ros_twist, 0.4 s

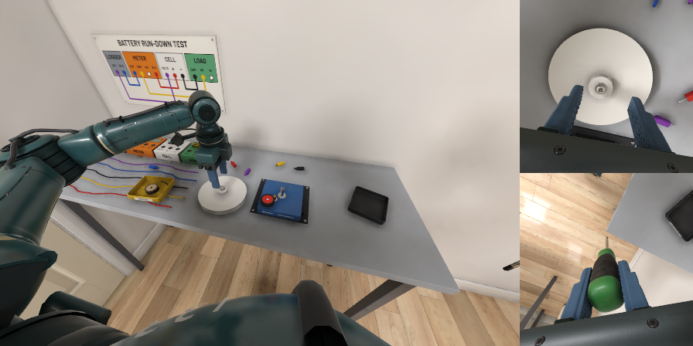R 324 -348 1096, -1 0 -100, 78 63 -1, 29. L 459 233 894, 2 -1 -100, 100 7 2, 55. Base. Camera 111 21 1242, 74 19 -65, 25 -97 0

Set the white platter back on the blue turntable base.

right_twist: {linear: {x: 0.000, y: 0.000, z: 0.000}, angular: {x: 0.00, y: 0.00, z: 0.00}}
right_gripper: {position: 0.000}
left_twist: {linear: {x: -0.003, y: 0.000, z: -0.008}, angular: {x: 0.00, y: 0.00, z: 0.00}}
left_gripper: {position: 0.055}
cmd_vel: {linear: {x: 0.000, y: 0.000}, angular: {z: 0.000}}
